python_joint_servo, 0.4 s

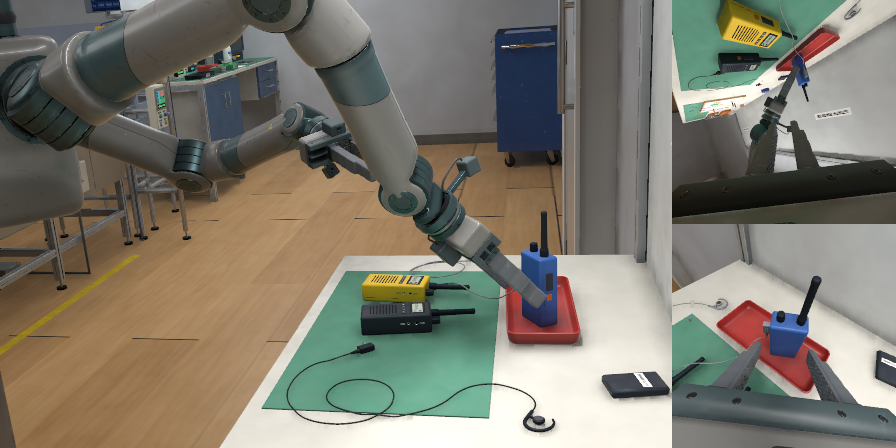R joints -46 125 -8 105 -4 -21 -41, 623 -622 885, 66 -16 -73, -24 -97 0, 80. L joints 57 -1 -63 86 -96 38 -39, 563 -349 1041, -2 -98 -21, 99 -5 15, 24. Torso joints 700. Camera -199 -1467 1336, 49 83 -27, 84 -53 -8
right.servo_j([-0.796, 2.186, -0.146, 1.825, -0.066, -0.374, -0.708])
right.gripper.move(0.080)
left.servo_j([1.002, -0.018, -1.093, 1.504, -1.677, 0.667, -0.674])
left.gripper.move(0.024)
torso.move(0.700)

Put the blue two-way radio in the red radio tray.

right.servo_j([-0.460, 2.267, -0.404, 2.031, -0.033, -0.360, -0.716])
left.servo_j([1.003, -0.018, -1.093, 1.503, -1.678, 0.667, -0.673])
